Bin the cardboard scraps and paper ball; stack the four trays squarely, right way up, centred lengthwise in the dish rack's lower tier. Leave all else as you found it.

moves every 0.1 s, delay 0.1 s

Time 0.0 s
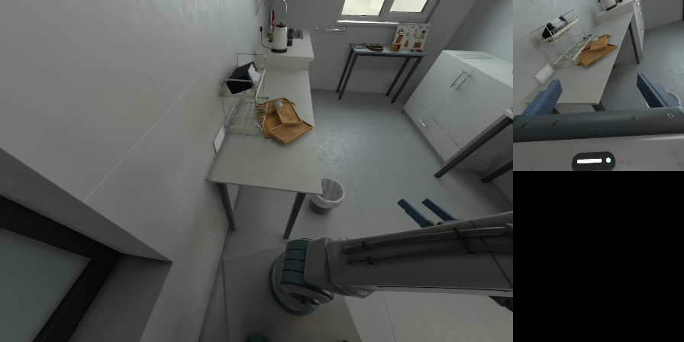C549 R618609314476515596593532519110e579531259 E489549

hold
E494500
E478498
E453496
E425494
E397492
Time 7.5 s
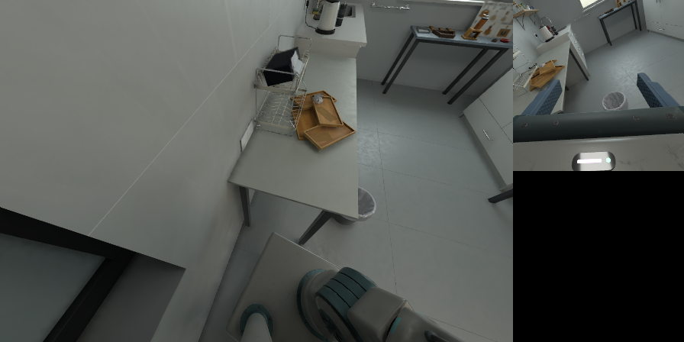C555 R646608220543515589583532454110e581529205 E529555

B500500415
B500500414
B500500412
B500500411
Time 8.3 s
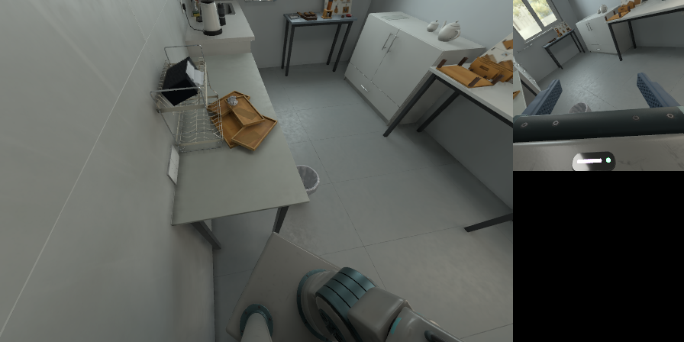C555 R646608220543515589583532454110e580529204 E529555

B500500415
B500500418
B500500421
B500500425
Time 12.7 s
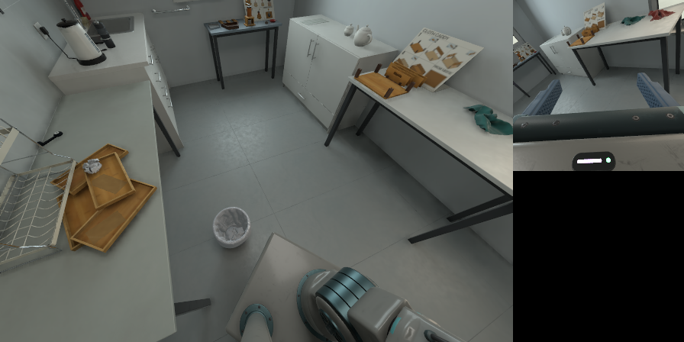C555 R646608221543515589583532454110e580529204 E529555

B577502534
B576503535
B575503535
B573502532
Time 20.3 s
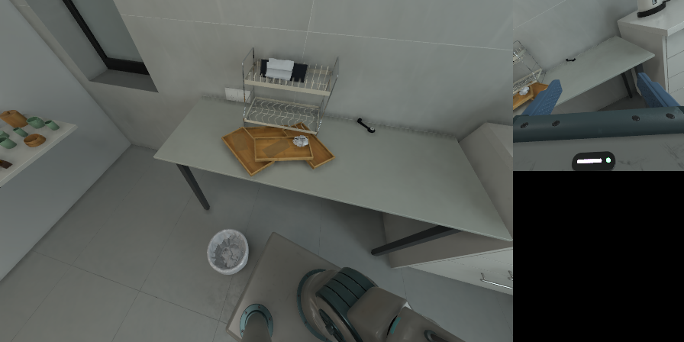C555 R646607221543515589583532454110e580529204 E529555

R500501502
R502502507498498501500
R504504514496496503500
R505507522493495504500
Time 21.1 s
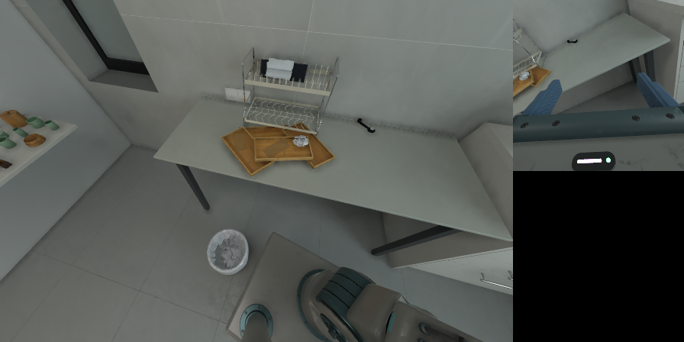C555 R649613238529534590586532460110e582526213 E529555

R502517550481489503500e500491529
R501517553479489502500e497491531
R500517555477489499500e493490533
R498515556475489496500e489490535
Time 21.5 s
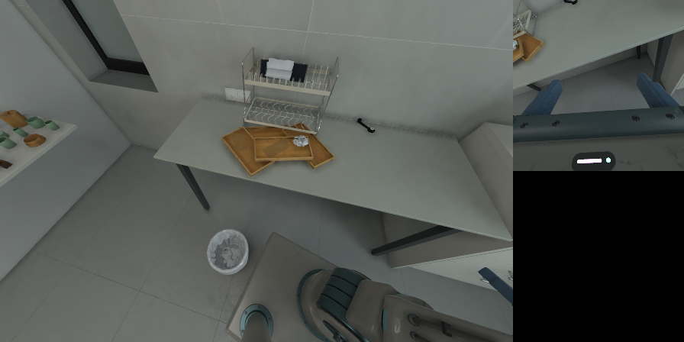C555 R649622263513563576592521467110e581522225 E529555

R496512557475488492500e485490535
R495507559476489487500e481491534
R494502561477489483500
R491496564480488479500
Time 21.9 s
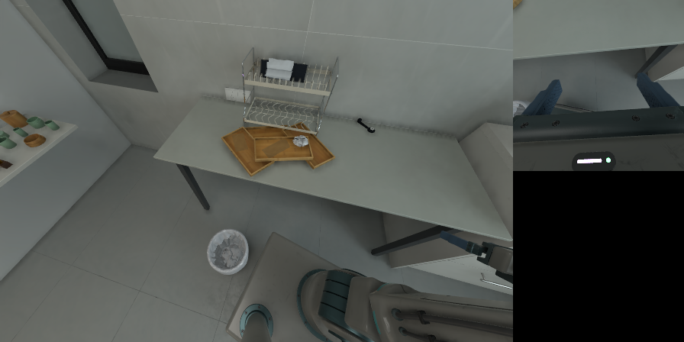C555 R648624288517583553598493481110e574519239 E529555

R484492568483484476500
R475490571487480474500
R464489573490475473500
R454487575494473474500
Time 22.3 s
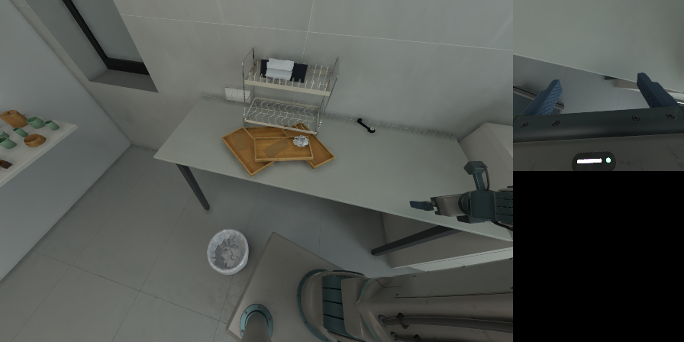C555 R636620318533582546588456515110e563517248 E529555

R445483580501476478500
R435479589511482487500
R426477593518490499500
R421478588521497511500
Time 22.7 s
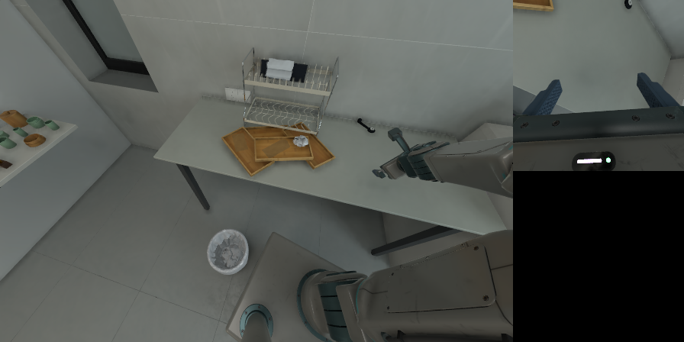C555 R608611353532568566577441524110e559517251 E529555

R419480576519501518500e523504515
R419482562516503521500e522505517
R421484547512503521500e519506517
R423487535508503521500e516506517
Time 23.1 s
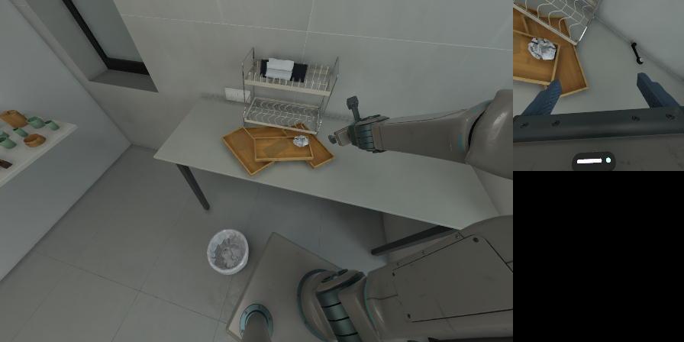C555 R579605375519561577590457511110e566519258 E529555

R428490524505503521500e514505517
R433492516502503519500e511505516
R440494509500502517500e508505515
R447496504499502515500e506505513
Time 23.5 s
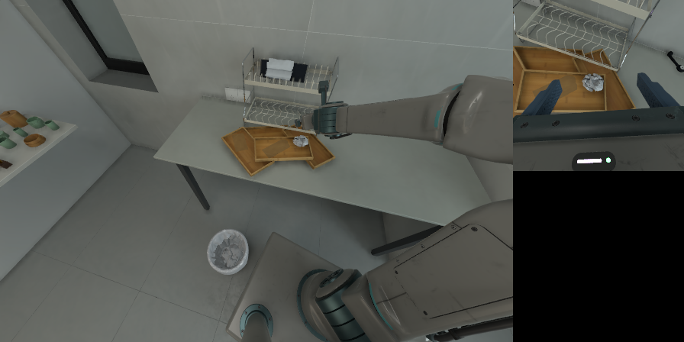C555 R548602383505561579599485505110e571521265 E529555

R455497500498502513500e504504512
R463498499498501510500e503503510
R473499498498500507500
R482500498498500505500
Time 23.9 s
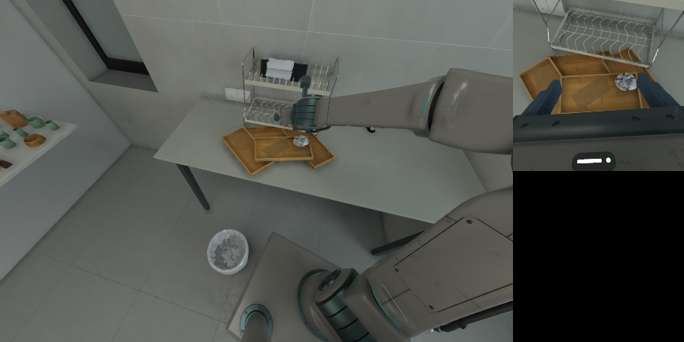C555 R534601383499564577600498504110e572522269 E529555

R491499499
hold
hold
hold
hold
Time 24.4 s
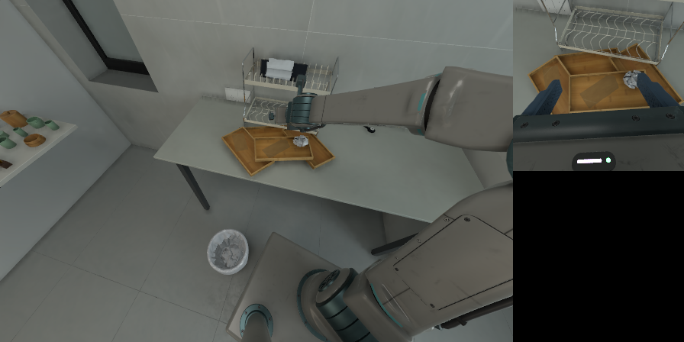C555 R532601383497564576600500504110e572522270 E529555

R500501499
R500505499e500504500
R500512500e501512500
R500520501e501520501
R500525500e501523502
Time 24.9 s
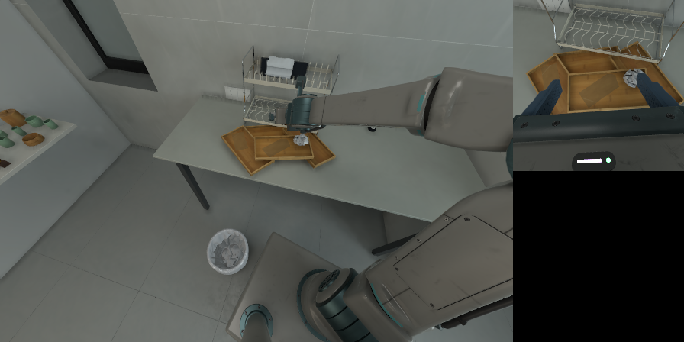C555 R532601383497564576600500504110e572521270 E529555

R500526500e500523502
R500524500e500522501
R500520500e500521499
R500513500e499518496
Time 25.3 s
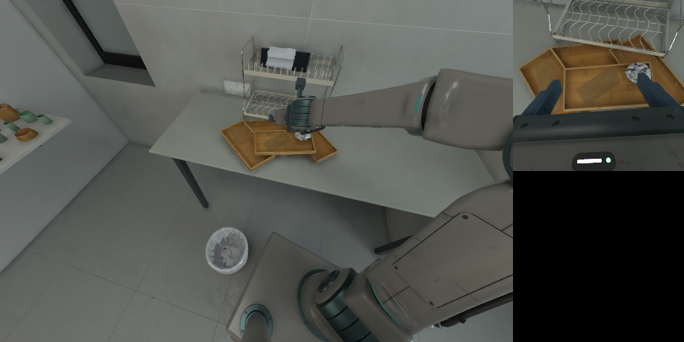C555 R532602382497564576600500504110e572523270 E529555

Re499509497
hold
hold
hold
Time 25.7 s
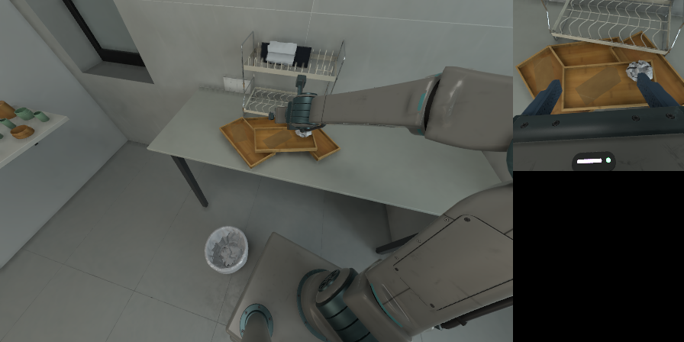C555 R532601383497564577600500504110e572522270 E529555

hold
R508505504499501500490
R518511510499502500500
R528517518498502500500
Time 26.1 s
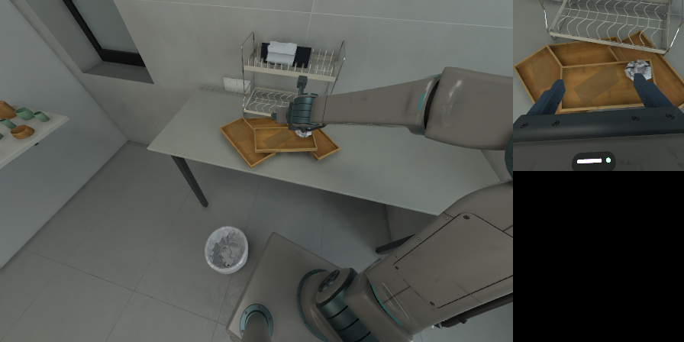C555 R535603385498565576600500502100e574523272 E529555

R534521522497503500500
R540524525496503501500
R541526526497504501500e530523526
R539528526497504500500
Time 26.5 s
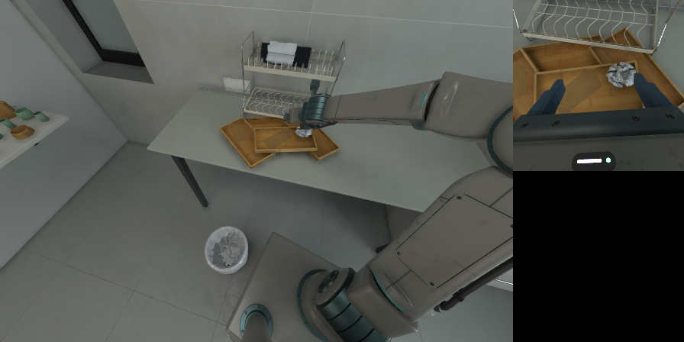C555 R551613394501569573600501498100e585531282 E529555

R534530525497503500500
R522531522
R511531519500501500500
R503527515
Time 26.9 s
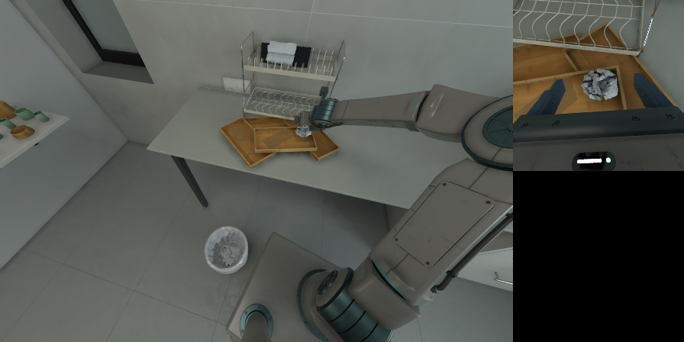C555 R561626404503571571600501495100e592541293 E529555

R501521510
R501510505
hold
R499500500
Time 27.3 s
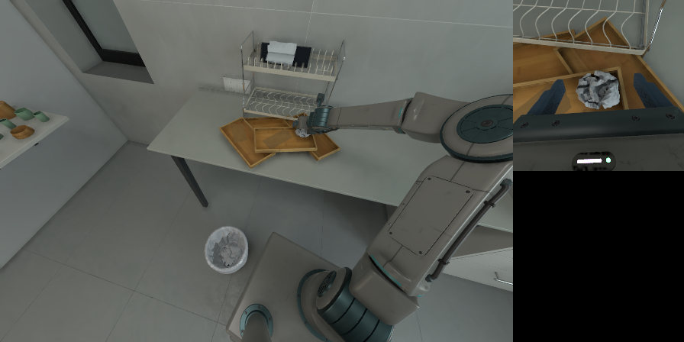C555 R561631407503570571600500495100e593545298 E529555

hold
R499501500
R496505502499499500500
R492511503
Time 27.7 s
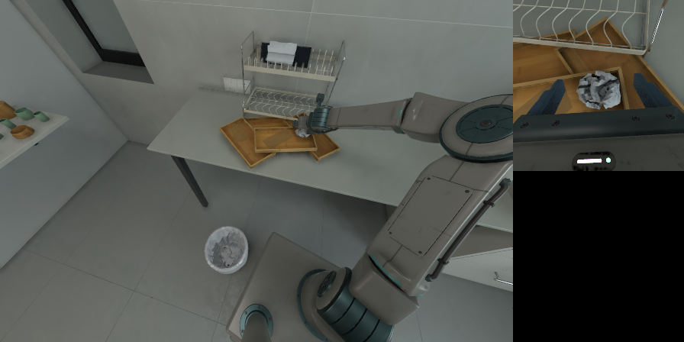C555 R560633407503571570600500496100e593545298 E529555

R494514503500499500500
R497513501
R499508500
hold
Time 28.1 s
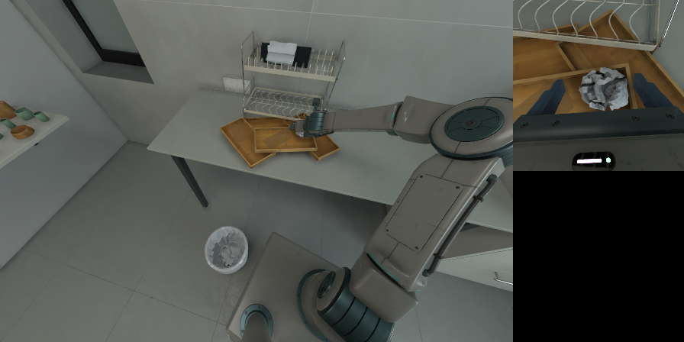C555 R558637408502571571600500496100e593549301 E529555

hold
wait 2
R500500500500500500460
R500501500500500500460
R500502500500500500460
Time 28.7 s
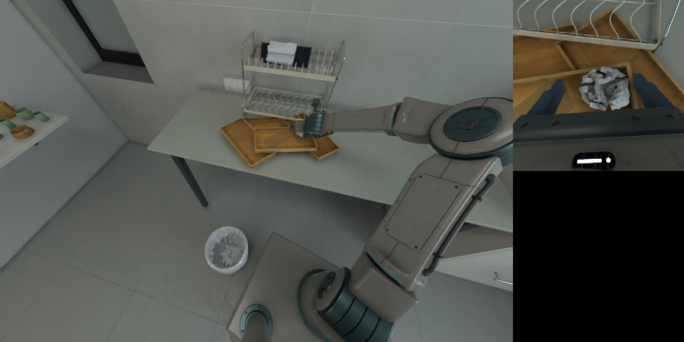C555 R558637408502571571600500496079e593549302 E529555

R500502500500500500460
R500502500500500500490
R500500499500500500490
R500489496500500500490e500494493
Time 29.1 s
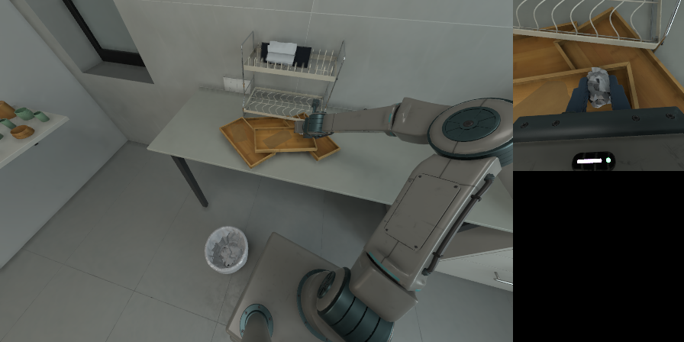C555 R558638408503571571600500496027e594549302 E529555

R500475492500500500490e497484485
R496465488500499500490e492477478
R489464484499499500483e488475476
R473475478498497499500
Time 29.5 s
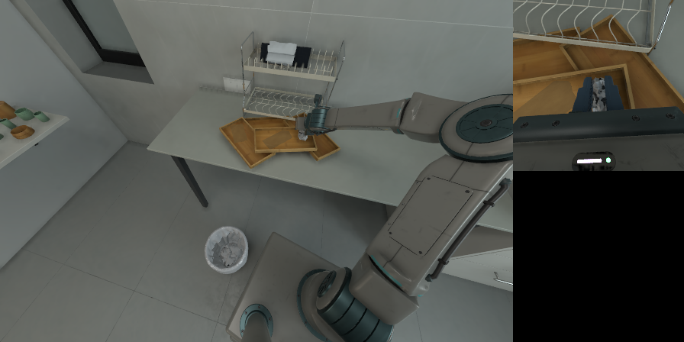C555 R556626403502571570600500497000e591541294 E529555

R458488473498496499500
R446500469497495500500
R441506467497494500500
R440508464498494500500e479493502
